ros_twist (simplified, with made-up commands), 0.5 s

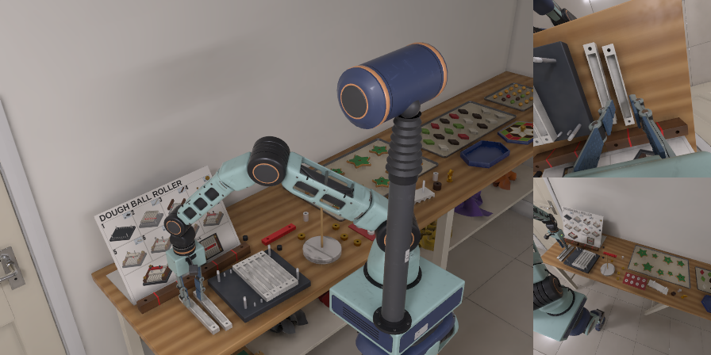R 475 358 56, 0 0 -100, 3 100 0, 34. Base. Camera -659 923 1210, 68 -52 -52, -64 -77 -6

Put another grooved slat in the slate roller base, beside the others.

twist: {linear: {x: 0.000, y: 0.001, z: -0.043}, angular: {x: 0.00, y: 0.00, z: 0.00}}
gripper: {position: 0.028}
cmd_vel: {linear: {x: 0.000, y: 0.000}, angular: {z: 0.000}}
